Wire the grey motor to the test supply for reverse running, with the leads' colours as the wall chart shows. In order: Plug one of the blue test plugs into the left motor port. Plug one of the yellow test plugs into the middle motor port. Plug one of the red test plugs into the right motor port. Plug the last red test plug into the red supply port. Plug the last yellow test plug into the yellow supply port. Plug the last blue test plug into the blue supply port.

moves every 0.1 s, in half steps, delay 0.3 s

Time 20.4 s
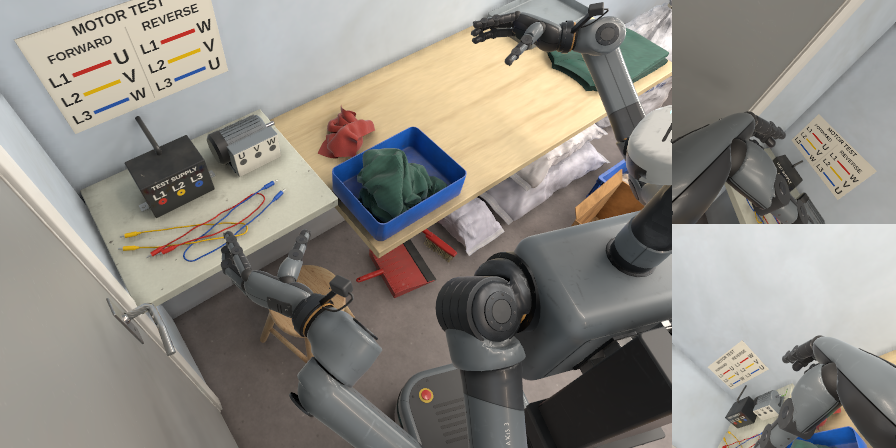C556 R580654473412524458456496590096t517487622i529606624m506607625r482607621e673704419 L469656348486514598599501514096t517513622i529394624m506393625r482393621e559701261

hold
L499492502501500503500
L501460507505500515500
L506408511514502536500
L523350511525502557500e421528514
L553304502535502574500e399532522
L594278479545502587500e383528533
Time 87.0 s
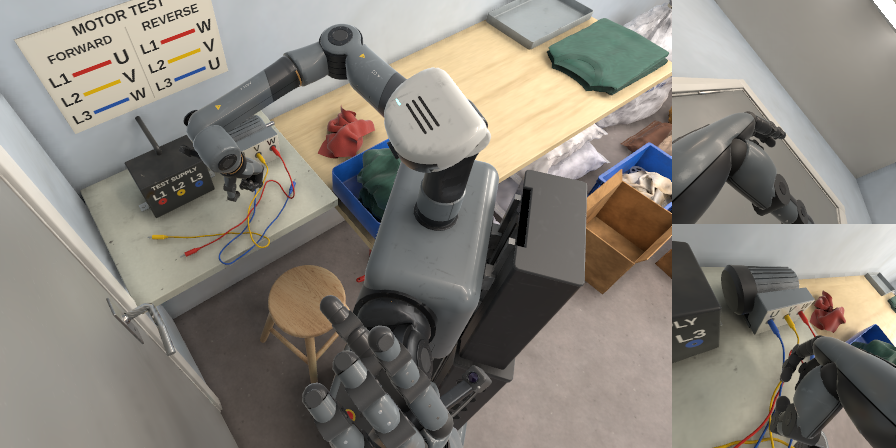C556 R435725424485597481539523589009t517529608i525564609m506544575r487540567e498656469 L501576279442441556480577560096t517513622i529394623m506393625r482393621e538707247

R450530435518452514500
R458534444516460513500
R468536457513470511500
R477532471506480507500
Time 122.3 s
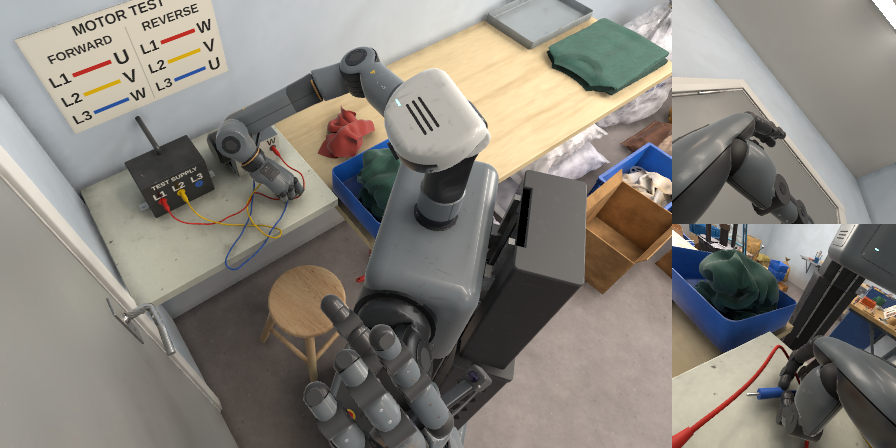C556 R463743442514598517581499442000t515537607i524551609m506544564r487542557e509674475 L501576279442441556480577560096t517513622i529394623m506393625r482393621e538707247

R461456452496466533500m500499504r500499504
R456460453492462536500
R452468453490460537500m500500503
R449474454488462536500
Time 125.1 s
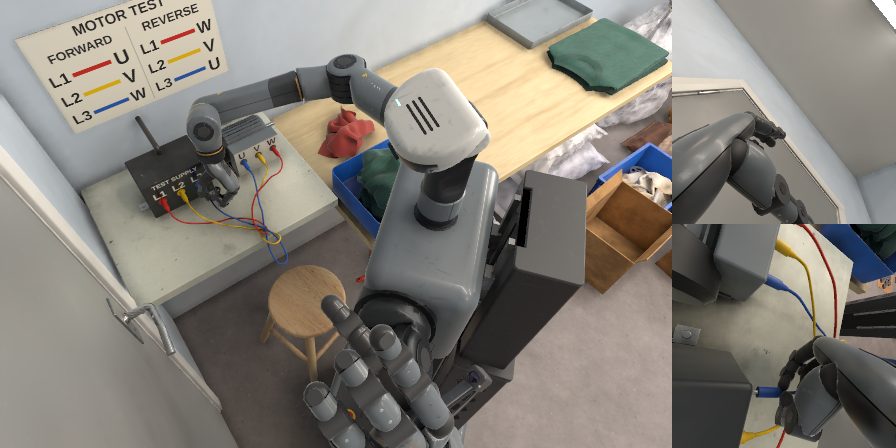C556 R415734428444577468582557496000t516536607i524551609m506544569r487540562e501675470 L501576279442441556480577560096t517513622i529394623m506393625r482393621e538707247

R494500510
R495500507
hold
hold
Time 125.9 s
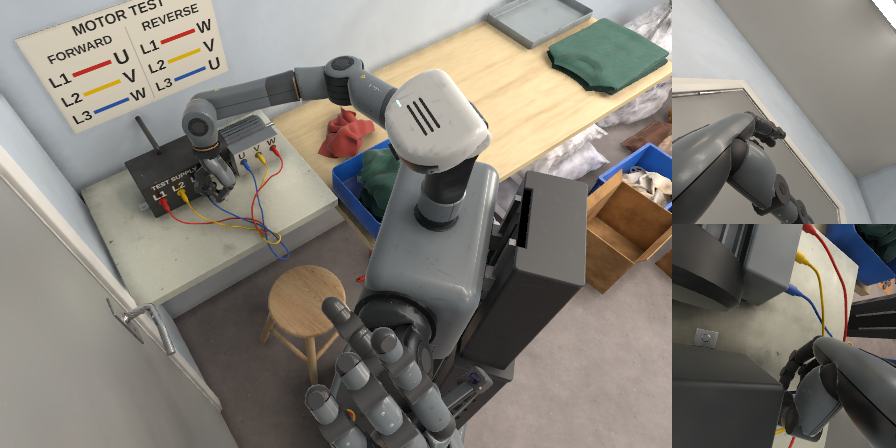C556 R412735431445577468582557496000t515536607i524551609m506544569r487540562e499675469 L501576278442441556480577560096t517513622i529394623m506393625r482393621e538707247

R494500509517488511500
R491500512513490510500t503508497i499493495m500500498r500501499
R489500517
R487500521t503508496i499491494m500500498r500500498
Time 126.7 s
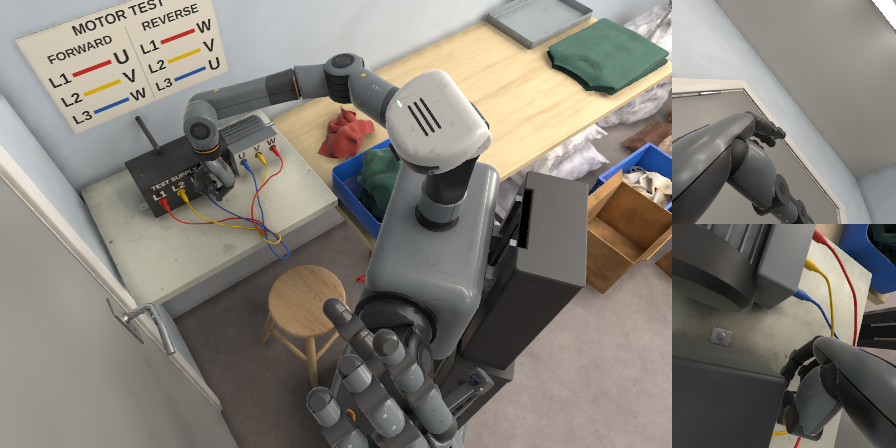C556 R411735433443577471579561507000t514538607i524553610m506544567r487542560e499674469 L502576278442441556480577560096t517513622i529394623m506393625r482393621e538707247

R489500523
R499500508t508510495m500501498r500501498
R505500498
R509500495
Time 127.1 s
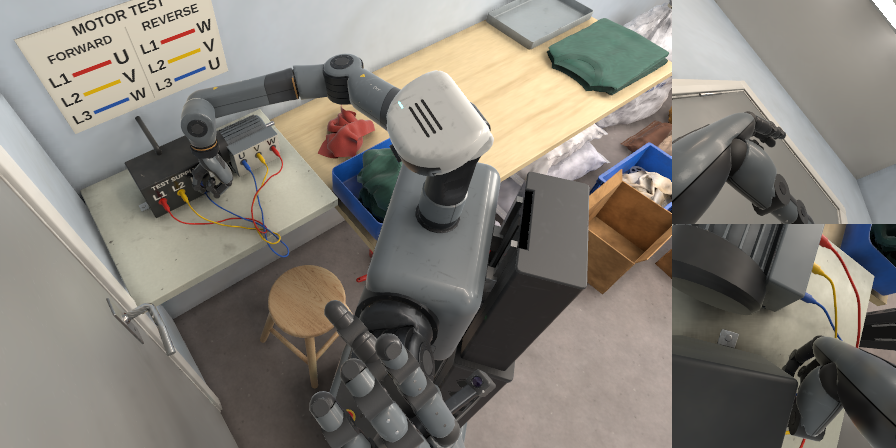C556 R410735435443577471579561507000t511538607i524553611m506544565r487542558e498674469 L502576278442441556480577560096t517513622i529394623m506393625r482393621e539707247

R507500494 L499500502
R505500493
hold
hold
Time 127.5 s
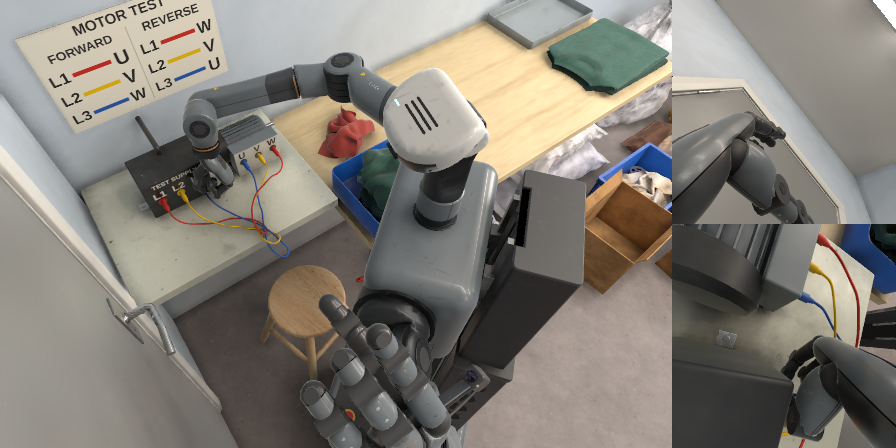C556 R411735434442576472578562506000t513537608i524552610m506545563r486543557e500674470 L501576279442441557480577560096t517513622i529394623m506393625r482393621e538707247

hold
Ri499488492
Rt503504502i500497502m500499502r500499502
R503498499t501483513i502520513m500498507r500499505
Rt499468515i503536514m500500508r500498509
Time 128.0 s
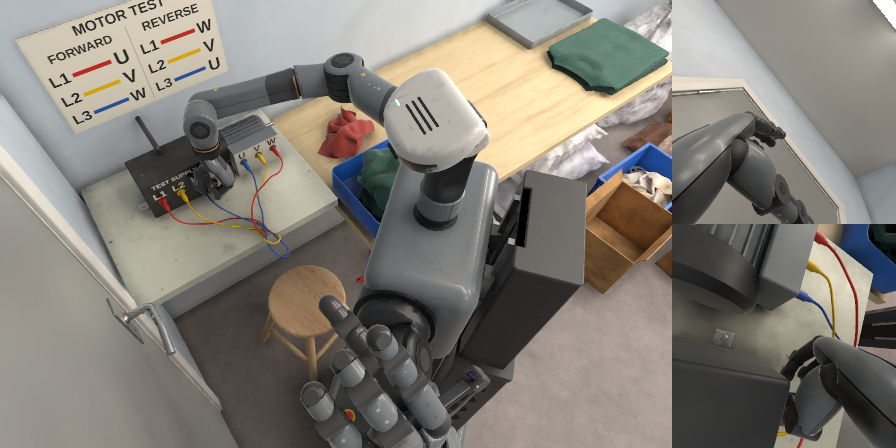C556 R411735433442576471578562506000t515536608i524552610m506545563r486543557e500674469 L501576279442441557480577560096t517513622i529394623m506393625r482393621e538707247

Rt500465510i503539509m500501507r500498507
Rt501478503i502523502m500500505r500499505
Rt502490500
Rt501497500
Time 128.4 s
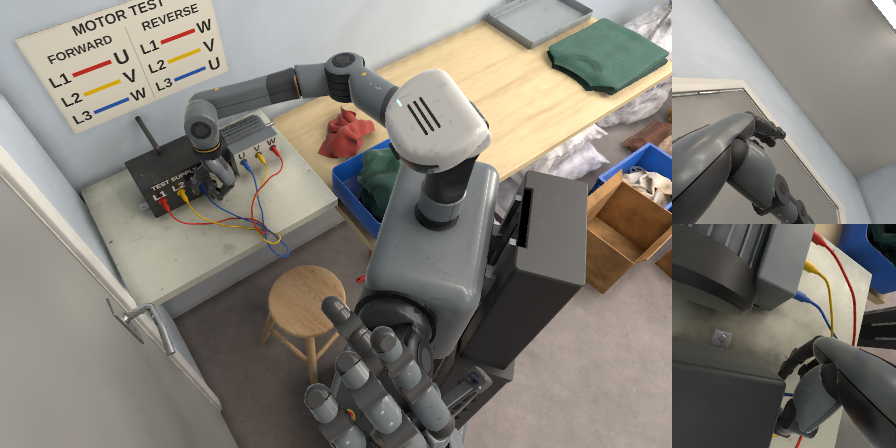C556 R411734433442576472578562506030t515515623i526578625m506544571r487541564e500674470 L501576278442441556480577560096t517513622i529394623m506393625r482393621e538707247

Rm500500501
hold
hold
R502498501
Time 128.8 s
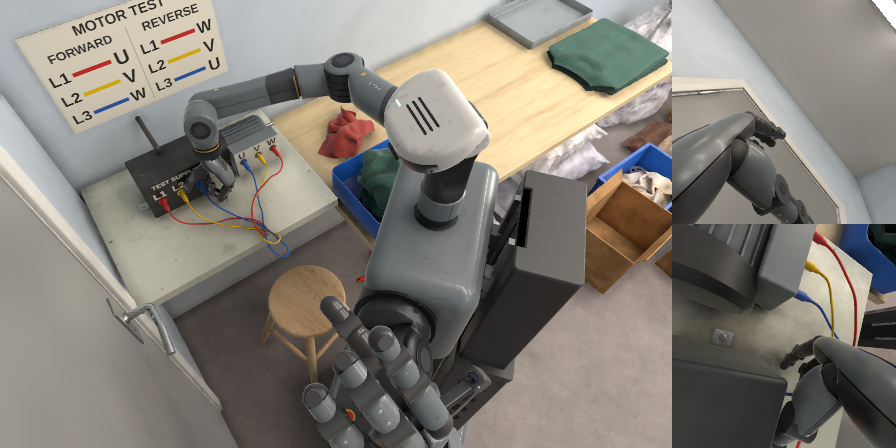C556 R411735433442576472578562507052t517500624i528593625m506544574r487540567e500674470 L501576279442441556480577560096t517513622i529394623m506393625r482393621e538707247

hold
R504496501
R510490502
R523474501
R539458500
R555440496
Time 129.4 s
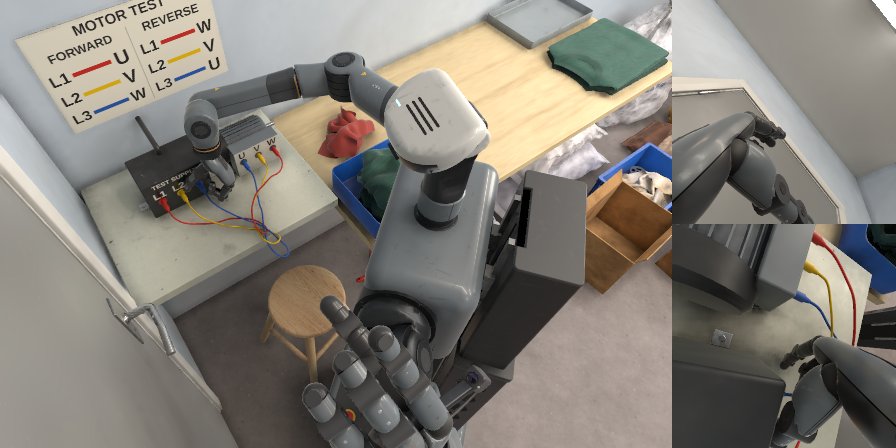C556 R412734433442576472578562507052t517499624i528593625m506544575r487540567e501673470 L501576279442441556480577560096t517513622i529394623m506393625r482393621e538707247

R567428488
R573424479
R575422469
R575424459
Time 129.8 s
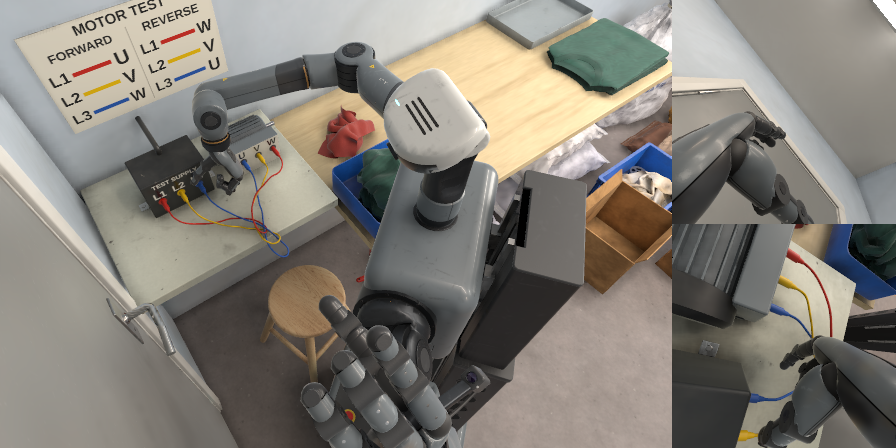C556 R420725433442576472578562507052t517500624i528593625m506544575r487540567e507669475 L501576279442441556480577560096t517513622i529394623m506393625r482393621e538707247

R573430452e530462510
R567440449e525466508
R559452450
R542468459
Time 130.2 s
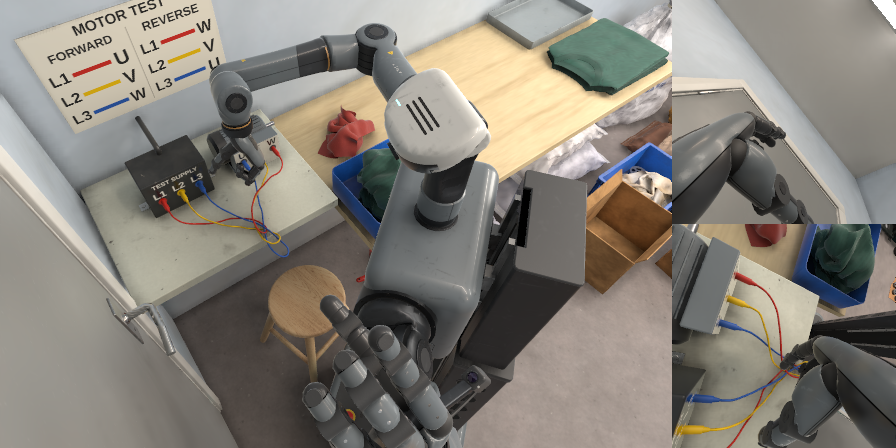C556 R436709426441576472578562507052t517500624i528593625m506544575r487540567e517661479 L501576279442441556480577560096t517513622i529394623m506393625r482393621e538707247

R526482472
R511492487
R501498496498500499500
hold
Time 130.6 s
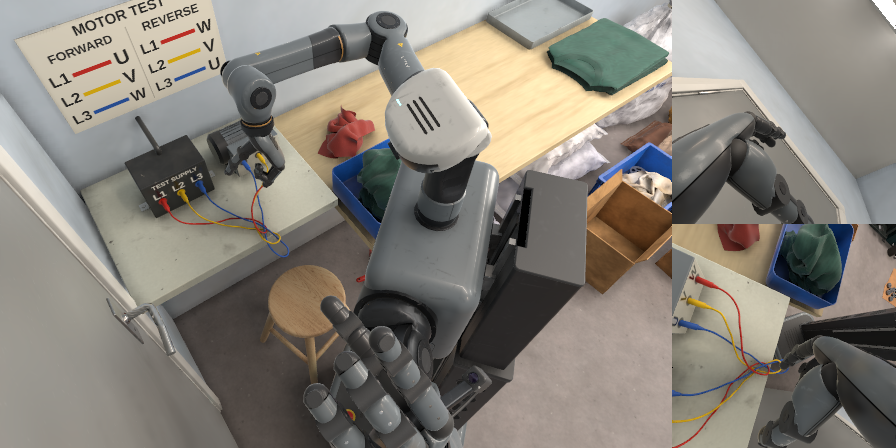C556 R448699416441576472578562507052t517500624i528593625m506544575r487540567e520655480 L501576278442441556480577560096t517513622i529394623m506393625r482393621e538707247

hold
hold
hold
hold
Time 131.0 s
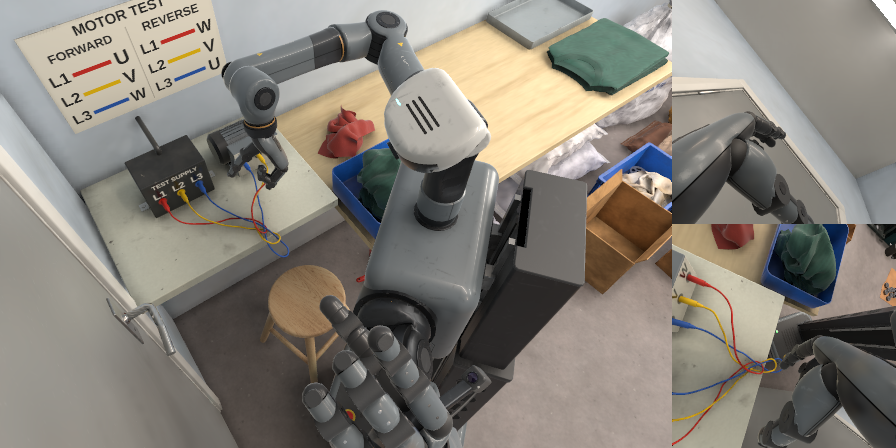C556 R450698414442576472578562506052t517500624i528593625m506544575r487540567e520655480 L501576279442441556480577560096t517513622i529394623m506393625r482393621e538707247

hold
hold
hold
hold
